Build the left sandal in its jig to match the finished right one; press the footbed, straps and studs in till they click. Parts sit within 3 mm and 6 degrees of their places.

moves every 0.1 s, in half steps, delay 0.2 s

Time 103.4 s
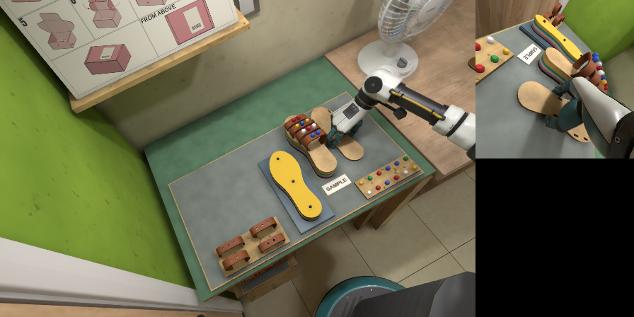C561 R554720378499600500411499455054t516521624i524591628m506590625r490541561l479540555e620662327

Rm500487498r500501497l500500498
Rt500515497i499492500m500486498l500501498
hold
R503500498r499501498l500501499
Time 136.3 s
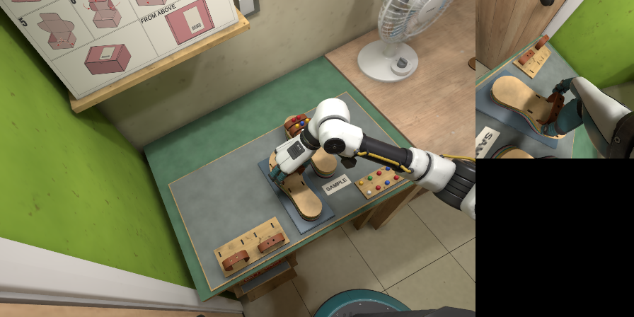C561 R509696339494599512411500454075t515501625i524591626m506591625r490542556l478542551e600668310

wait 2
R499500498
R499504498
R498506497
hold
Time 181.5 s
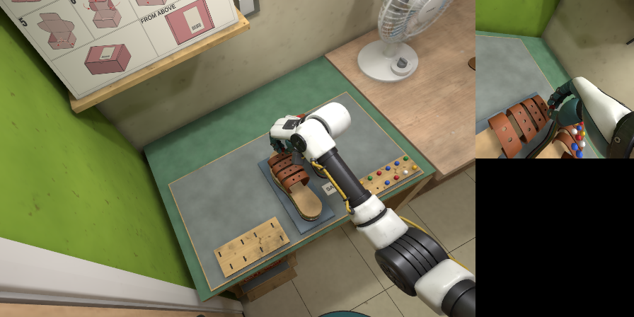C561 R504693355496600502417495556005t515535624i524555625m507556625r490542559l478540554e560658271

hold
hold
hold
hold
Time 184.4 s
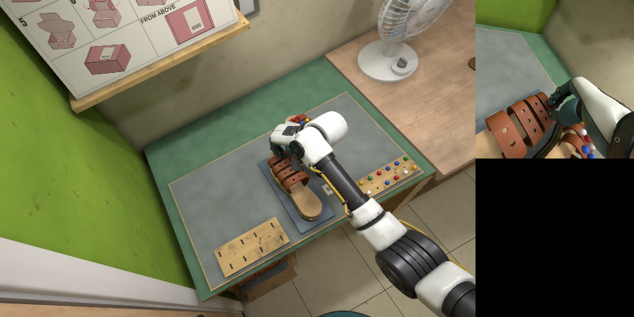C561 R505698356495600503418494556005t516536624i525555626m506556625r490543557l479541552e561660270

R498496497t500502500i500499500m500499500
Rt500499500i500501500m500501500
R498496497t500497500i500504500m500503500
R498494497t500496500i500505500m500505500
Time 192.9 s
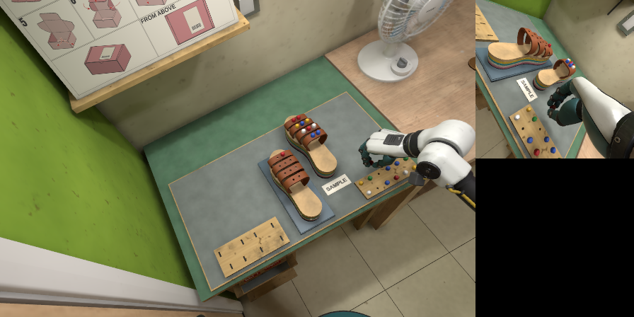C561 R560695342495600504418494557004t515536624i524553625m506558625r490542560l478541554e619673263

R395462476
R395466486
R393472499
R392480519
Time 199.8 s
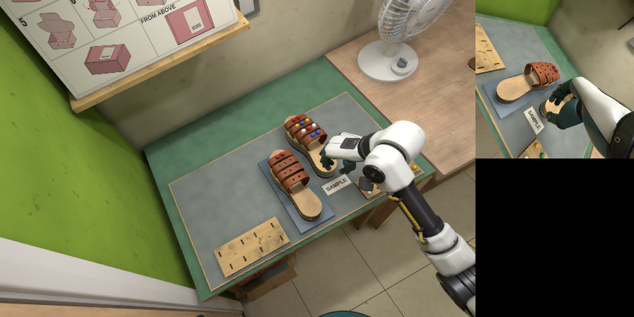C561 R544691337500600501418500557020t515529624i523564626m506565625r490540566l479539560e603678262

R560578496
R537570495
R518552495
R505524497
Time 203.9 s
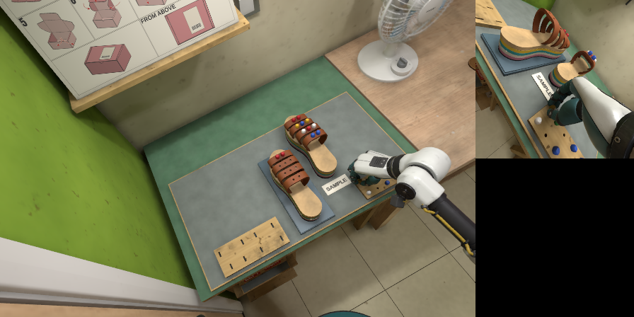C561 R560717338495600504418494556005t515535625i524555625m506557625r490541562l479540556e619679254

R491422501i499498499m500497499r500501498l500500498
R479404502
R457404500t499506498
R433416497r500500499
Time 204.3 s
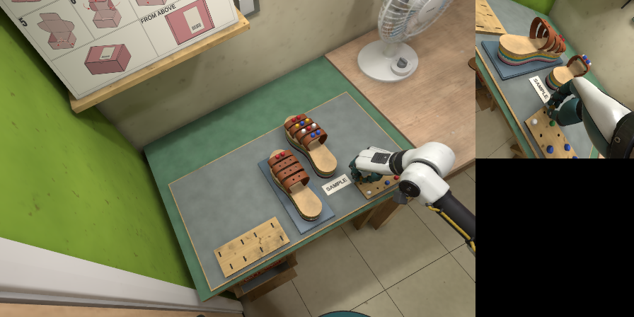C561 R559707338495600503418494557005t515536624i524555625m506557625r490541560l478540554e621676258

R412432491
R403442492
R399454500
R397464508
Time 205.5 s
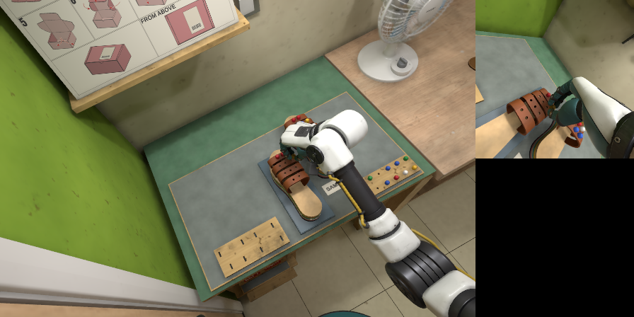C561 R510690349496600502418495556005t515536624i523555625m506557625r490541559l478540554e565667266

R501500497
R501498497
hold
hold
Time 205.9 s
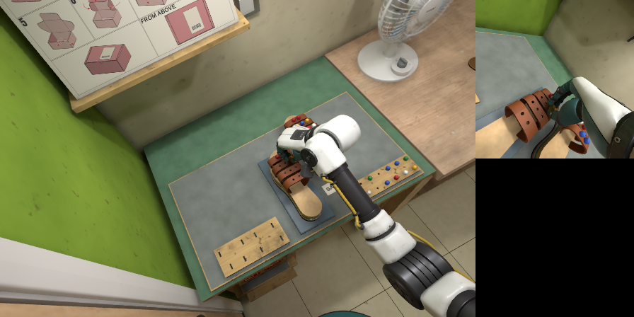C561 R509693349495600503418494557005t515536624i523555625m506557625r490541559l478540554e565667266

R501498497m500495498l501501499
R502500499t500507498r500501499
R502502499
R501502497r500501499
R501500497r500500499
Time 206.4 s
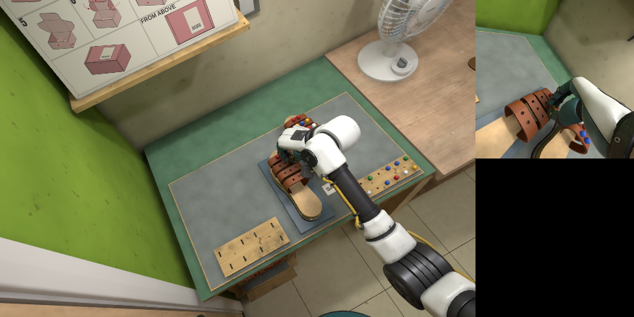C561 R510694349495600503418494557005t515536624i523555625m507557625r490542558l479541553e565667266

R502500499l500500499
R500498500
R496496498
R497496495
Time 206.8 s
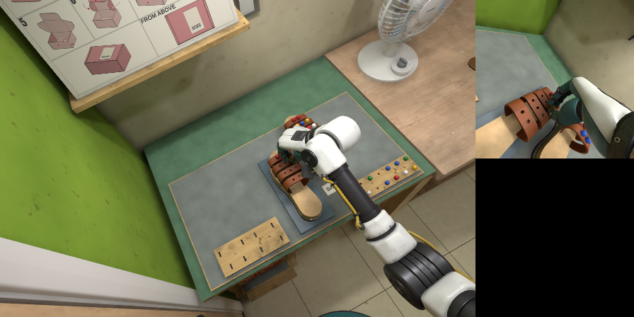C561 R510695349495600503418494557005t515536624i523555625m507557625r490542558l478541552e565667266

R496498493
R500498493
R502498492
R504498495
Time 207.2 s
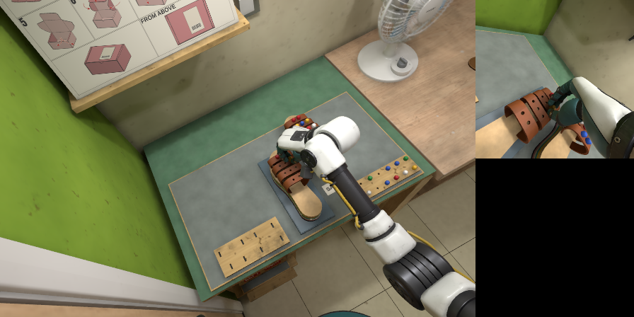C561 R509695349495600503418494557005t515536624i523555625m507557625r490542558l478541552e565667266

R503498498
R502498499
R500498500
R499498498
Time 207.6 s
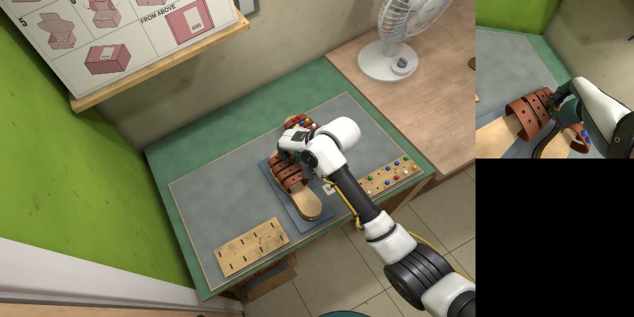C561 R510695349495600503418494557005t515536624i523555625m507557625r490542558l478541552e565668266

Rt500505499i500498500m499496498
R498496497t500502500i500499500m500499500
Rt500499500i500501500m500501500
Rt500497500i500504500m501504500
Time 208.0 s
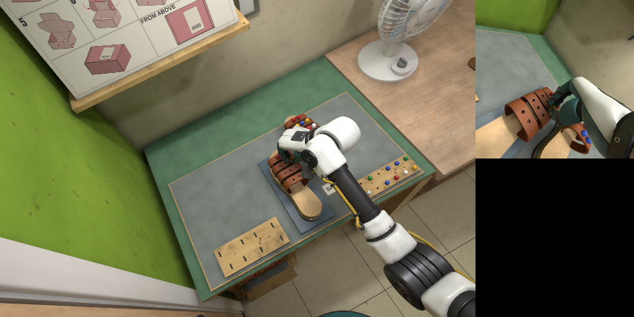C561 R510695349495600503418494557006t515535625i524555625m506557625r490542558l478541552e565667266

R498494497t500496500i500505500m500505500
R498486497497498495500t500497500
R498478497493498490500t500497500
R499480498496500491500t500497500
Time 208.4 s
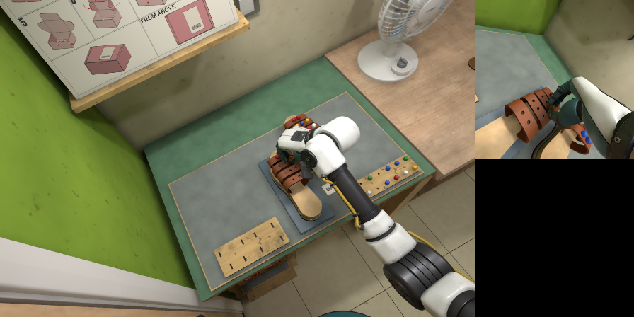C561 R509695349495600503418494557012t515533624i523559625m507561625r490542558l478541552e565667266

Rt500499500i500501500r500500501l500500501
Ri500502500r500498503l500499504
R501496497500500500500r500497504l500499503
Rr500497504
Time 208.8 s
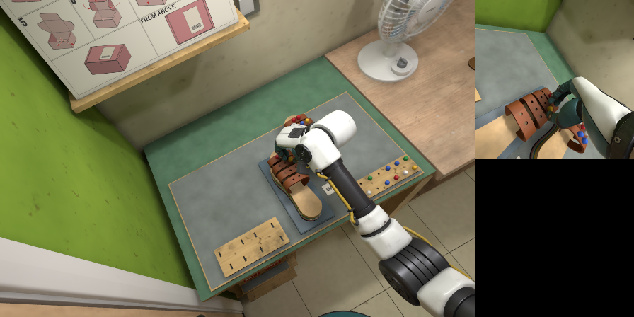C561 R509692349500600500417500556016t514531624i524561625m506562626r490542559l478541553e562664267

Rr500499503l501499503
hold
R507482493t501498500i500503500m500502500r500500502l501499503
R522458486r500500502l500500502
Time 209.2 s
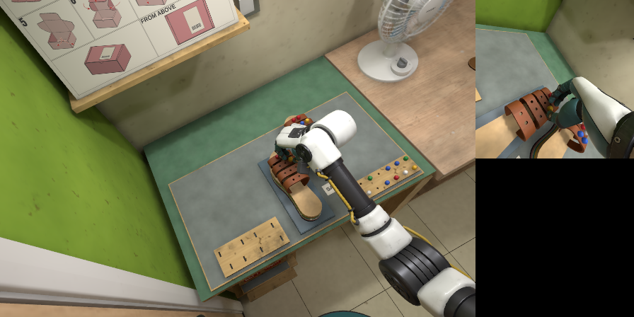C561 R509692349500600500417500556016t514531624i524562625m506562626r490539563l479539557e563664268

R549450472i500502500
R577466456r500501501l500500501
R597488447r500501501
R605500449497500499500
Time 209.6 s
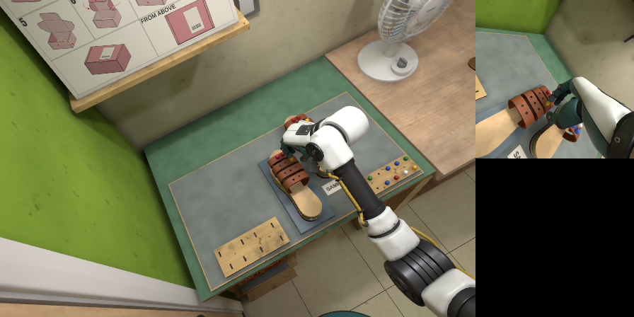C561 R518685345500600501417499556020t515529624i524564625m506564626r490539565l479539559e569669266

R609508461
R612520474
R612526484
R610532489
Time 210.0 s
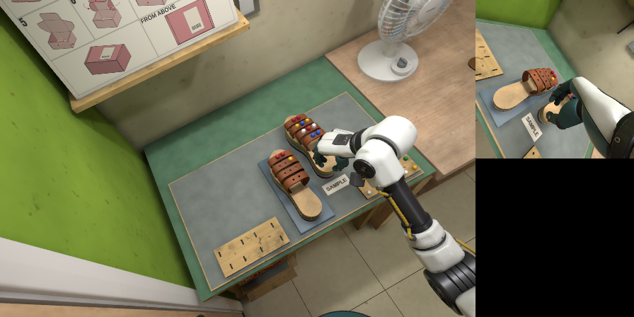C561 R540687337500600501417500556020t515529624i524564625m506564626r490540566l479539559e594677263

R610534492
R607538494
R602548495
R592562497
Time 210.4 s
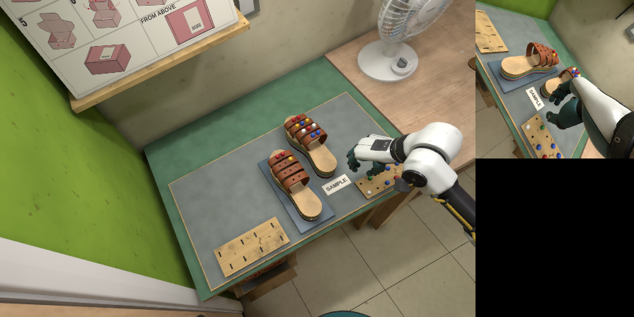C561 R562695336500600500417500556020t515529624i524564625m506564626r490540566l479539559e626671261

R571568498
R549564501
R524546501
R510522501
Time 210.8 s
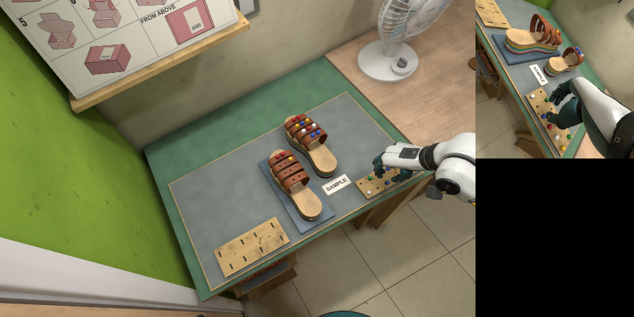C561 R578708336500600500417500556020t515529624i524564625m506564626r490540566l479539559e643663257

hold
hold
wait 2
R496510498
R497522499
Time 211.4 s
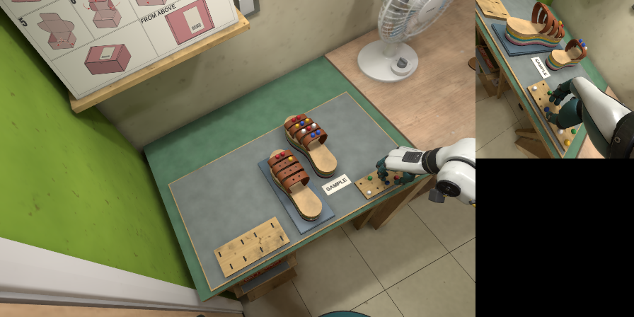C561 R579711336500600500417500556020t515529624i524564625m506564626r490540566l479539559e643663256

R497528499
R497524499t500505500i500495500m500494500
R497518499
R497510499i500495500m500494500
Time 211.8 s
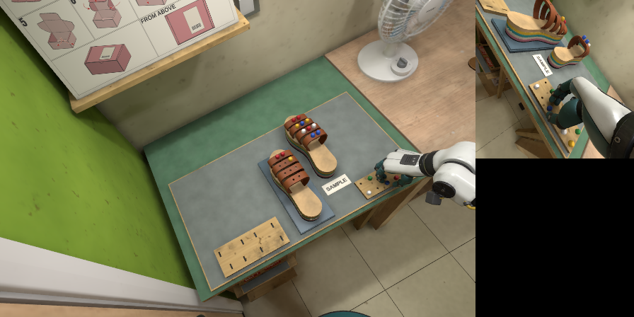C561 R579716336500600500417500556019t515530624i524564625m506563626r490540566l479539559e640667255

R497502499t500504500i500495500m500494500
R499502498502500499500t500504500i500495500m500495500
Rt499500500i500495500m500500499
Ri500495500
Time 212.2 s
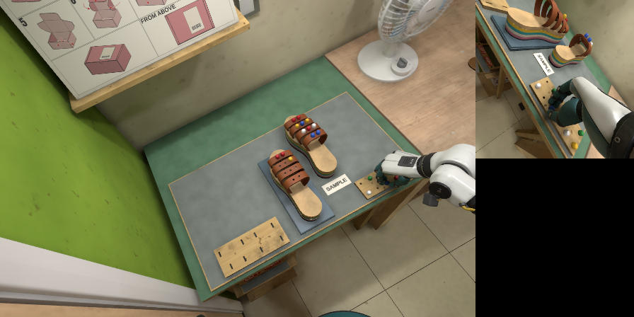C561 R579717336500600500417500556008t516534625i524557626m507557626r490540566l479539559e639668254

Rt500503499i500497500m500498499
Rt500506498i500499499m500496499r500501499l500500499
R502496496r500501498l500501498
R502488496r500500497
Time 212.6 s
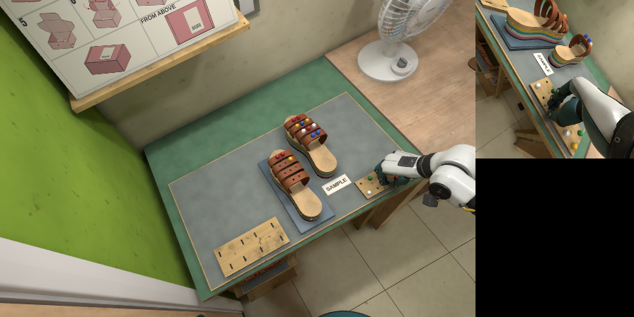C561 R579717336500600501417499556006t515534625i524554626m507557625r490540566l479539559e639668254

R499484498t500505499r500500497l500501498
R498486497501500502500
R502492492503500505500
R506498487507500510500
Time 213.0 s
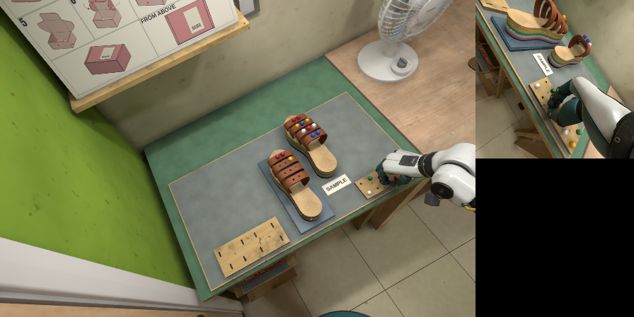C561 R579715336500600501417500556006t515535624i524555625m507557625r490540562l478540557e640667255

R505504489
R501508494
R497508499
R497508499
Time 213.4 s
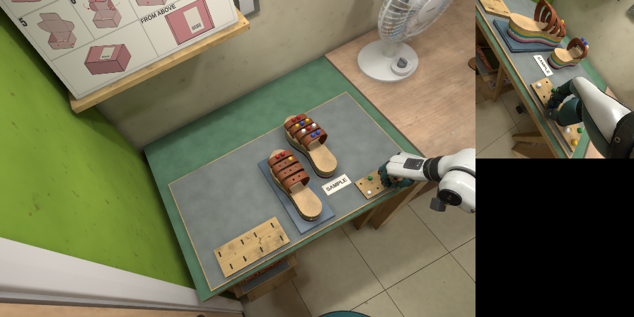C561 R580716335495600504418494556006t515535624i524555625m507557625r490541562l478540556e645664253

hold
R499504498
hold
hold
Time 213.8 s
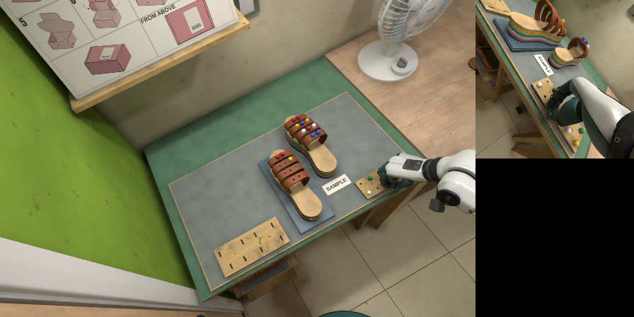C561 R580717335495600504417494556006t515535624i524555625m507556625r490541562l478540556e644665253

R496476498t501506499i499498500m499496499r500501499l501500499
R491448497i499497499r500501498l501500498
R474416498
R455404497m500496498r500500498l500500498
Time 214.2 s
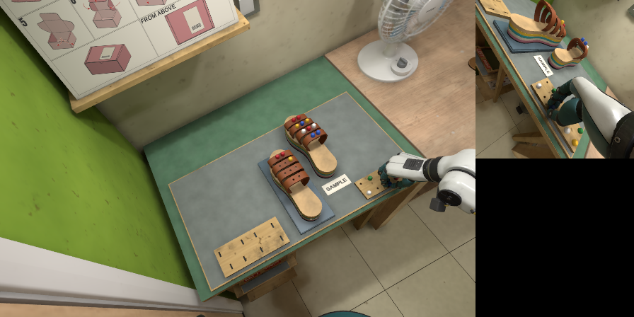C561 R579713335495600504418494556005t516535625i524555626m506556625r490541561l479540556e646662254

R427412498t501507498
R405430498
R390448501t500507498i499498499
R387458503500500500500
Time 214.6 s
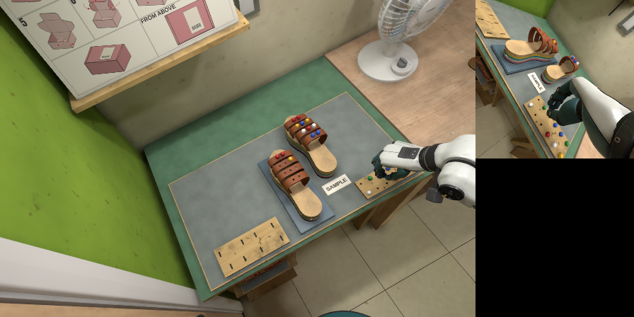C561 R567696334495600504418494556005t516535625i524555625m506556625r490541559l479540554e637666258

R385462504
R384462505
R386466509
R385474514
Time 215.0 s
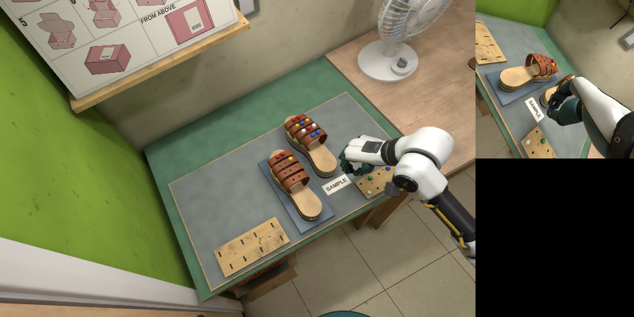C561 R544689336495600503418494556005t516535625i523555625m506556625r490541559l479540554e603678261

R386482523
R388492534
R394502539
R404512540
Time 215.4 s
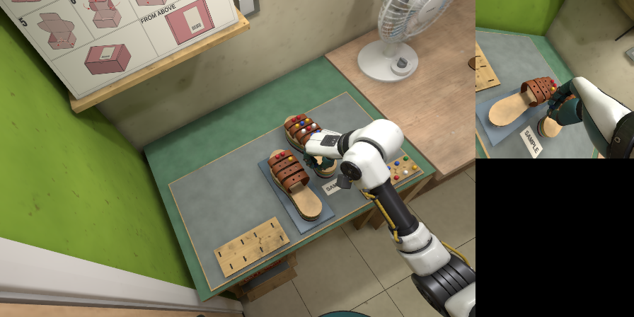C561 R521685341495600503418494556005t516535625i523555625m506556625r490541559l479540554e574673263

R431530529
R461542517
R486534504t499506498r499501499
hold
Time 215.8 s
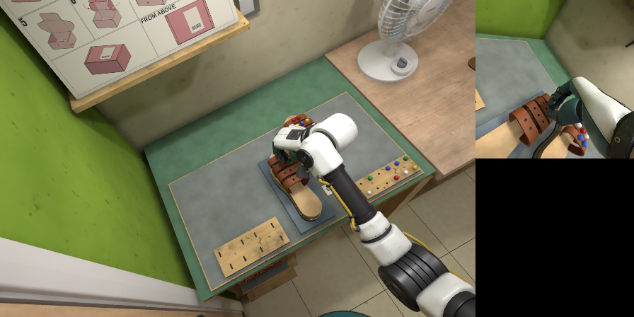C561 R505691347496600503417495556005t516535625i523555625m506556625r490541559l479540554e562666265

R503500498
hold
hold
hold
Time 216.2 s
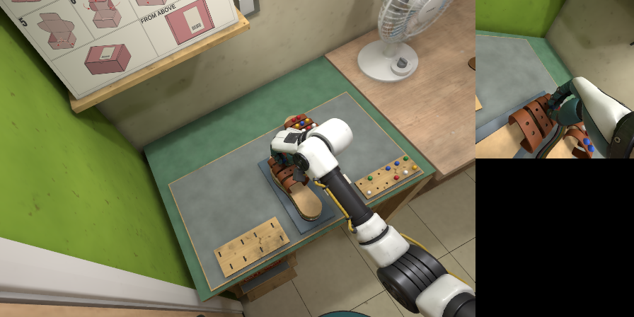C561 R505693347495600503418494556005t516535625i523555625m506556625r490542559l478540554e562667264

hold
hold
R502496496
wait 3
R501498497t499507498m500495498
R501502497l500501499
Rt499508498
